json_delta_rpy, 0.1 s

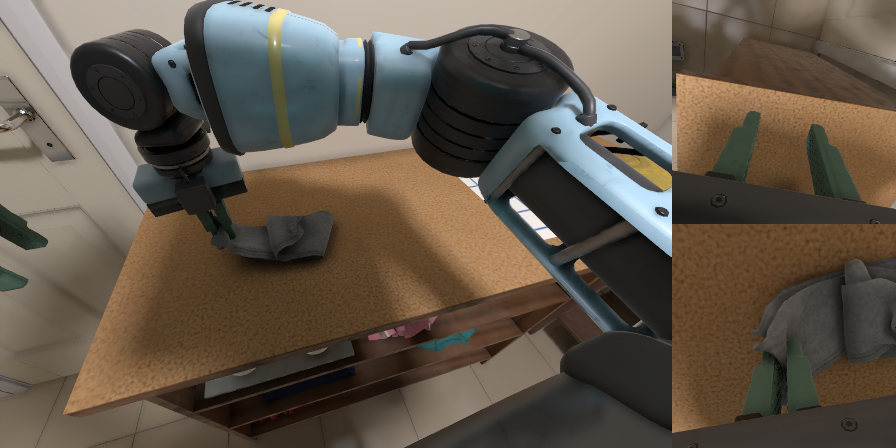R 529 51 916, 0 -5 -100, 7 -100 5, 7. L 490 244 978, 14 -1 -99, 99 -7 14, 41. Base. Head -19 45. Camera 227 -26 1192, 67 -23 -70, -32 -95 0

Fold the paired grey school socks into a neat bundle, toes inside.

{"right": {"position": {"x": 1.5, "y": -15.1, "z": 8.2}, "rotation": {"roll": 3.3, "pitch": 0.4, "yaw": 0.0}}}
